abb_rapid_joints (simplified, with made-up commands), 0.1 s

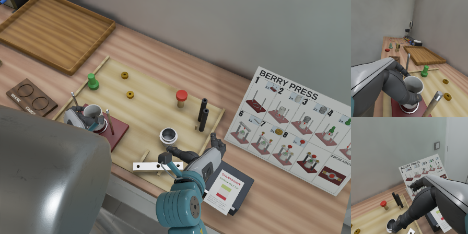R joints 5 19 -42 144 -22 -85 104, 388 -80 260, 52 61 -60, 74 -67 -3, 96, tips 15 -12 123, 21 106 124, 4 106 125. L joints -11 14 -27 118 -51 -84 138, 390 267 111, 76 2 -64, 2 -100 0, 34, tips 15 -12 124, 14 -77 125, 6 -45 63. Torso joints 448. Camera 50 -179 960, 47 21 -86, 49 -87 5
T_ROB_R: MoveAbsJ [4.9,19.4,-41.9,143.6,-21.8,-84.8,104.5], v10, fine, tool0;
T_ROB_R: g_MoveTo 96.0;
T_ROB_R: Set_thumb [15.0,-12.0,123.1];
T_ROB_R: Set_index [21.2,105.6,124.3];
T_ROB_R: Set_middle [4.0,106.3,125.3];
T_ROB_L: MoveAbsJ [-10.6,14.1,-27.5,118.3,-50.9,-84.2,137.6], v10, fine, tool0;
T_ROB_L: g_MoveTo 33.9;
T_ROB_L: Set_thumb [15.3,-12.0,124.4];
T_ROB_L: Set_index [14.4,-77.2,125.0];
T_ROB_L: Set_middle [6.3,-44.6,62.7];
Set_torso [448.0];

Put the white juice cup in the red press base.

T_ROB_L: MoveAbsJ [-10.7,13.9,-27.6,117.7,-51.2,-83.9,138.1], v30, fine, tool0;
T_ROB_L: g_MoveTo 19.0;
T_ROB_L: Set_thumb [16.3,-27.5,122.9];
T_ROB_L: Set_index [16.3,-60.6,122.2];
T_ROB_L: Set_middle [6.3,-44.7,62.7];
